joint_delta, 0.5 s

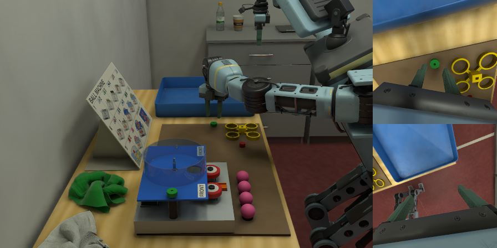R joints 39 119 7 104 122 -97 15, 380 -486 290, 0 0 -100, 0 -100 0, 110. L joints 115 -16 -79 47 77 -95 133, 555 -122 66, -1 0 -100, -95 33 1, 40. Torso joints 349. Base. Camera 413 1374 728, 15 -89 -42, -99 -16 -3

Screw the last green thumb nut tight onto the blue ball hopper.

L457499485494472538490500 B500500500
